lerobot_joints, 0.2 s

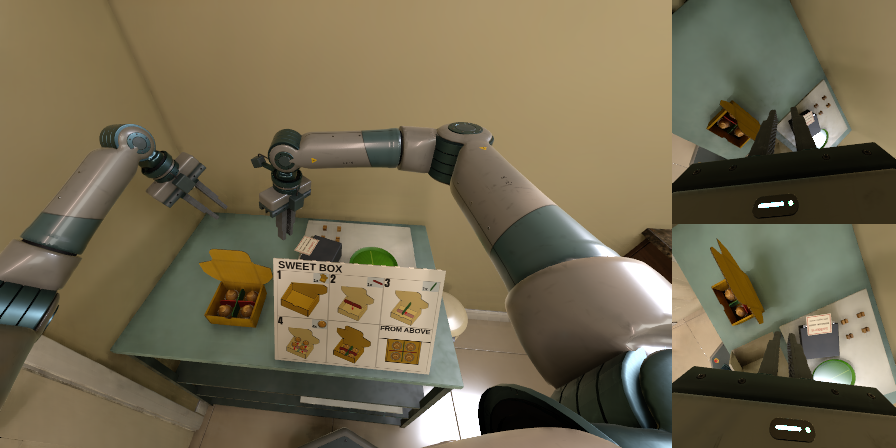R joints 88 25 -91 95 -95 78 38, 647 -48 251, 9 14 -99, 54 -84 -7, 14. L joints 67 24 -47 76 70 -93 -104, 760 122 289, 16 -37 -91, 54 -74 40, 26. Torso joints 806. Base. Camera 136 -26 755, 68 -23 -69, -32 -95 0
{"right_j1.pos": 87.7, "right_j2.pos": 24.8, "right_j3.pos": -91.4, "right_j4.pos": 95.0, "right_j5.pos": -95.0, "right_j6.pos": 78.3, "right_j7.pos": 37.9, "right_grip.pos": 11, "left_j1.pos": 67.1, "left_j2.pos": 23.5, "left_j3.pos": -47.0, "left_j4.pos": 76.4, "left_j5.pos": 70.4, "left_j6.pos": -93.2, "left_j7.pos": -104.4, "left_grip.pos": 20, "t1.pos": 805.8, "forward.pos": 0.0, "left.pos": 0.0, "turn_left.pos": 0.0}

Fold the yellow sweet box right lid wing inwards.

{"right_j1.pos": 85.7, "right_j2.pos": 20.4, "right_j3.pos": -92.9, "right_j4.pos": 90.2, "right_j5.pos": -95.7, "right_j6.pos": 77.2, "right_j7.pos": 24.5, "right_grip.pos": 11, "left_j1.pos": 66.1, "left_j2.pos": 24.0, "left_j3.pos": -45.7, "left_j4.pos": 70.2, "left_j5.pos": 74.2, "left_j6.pos": -96.8, "left_j7.pos": -100.0, "left_grip.pos": 20, "t1.pos": 805.8, "forward.pos": 0.0, "left.pos": 0.0, "turn_left.pos": 0.0}
